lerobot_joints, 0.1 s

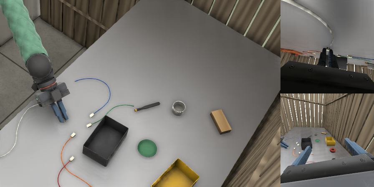R joints 23 -1 -5 86 80 -71 92, 863 20 244, 28 96 -7, 91 -24 33, 110. L joints -21 42 -10 119 21 -39 18, 573 368 17, 72 -19 -67, 25 97 0, 9. Torso joints 916. Camera 1108 -235 1405, -23 52 -82, 79 59 16
{"right_j1.pos": 23.2, "right_j2.pos": -1.1, "right_j3.pos": -5.2, "right_j4.pos": 86.1, "right_j5.pos": 79.7, "right_j6.pos": -71.0, "right_j7.pos": 92.2, "right_grip.pos": 100, "left_j1.pos": -20.6, "left_j2.pos": 42.4, "left_j3.pos": -9.9, "left_j4.pos": 118.7, "left_j5.pos": 20.6, "left_j6.pos": -39.2, "left_j7.pos": 18.0, "left_grip.pos": 8, "t1.pos": 915.7}

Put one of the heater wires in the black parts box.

{"right_j1.pos": 23.3, "right_j2.pos": -1.1, "right_j3.pos": -5.2, "right_j4.pos": 86.0, "right_j5.pos": 79.7, "right_j6.pos": -71.0, "right_j7.pos": 92.2, "right_grip.pos": 100, "left_j1.pos": -20.7, "left_j2.pos": 42.4, "left_j3.pos": -9.8, "left_j4.pos": 118.9, "left_j5.pos": 20.6, "left_j6.pos": -39.4, "left_j7.pos": 18.1, "left_grip.pos": 0, "t1.pos": 915.7}
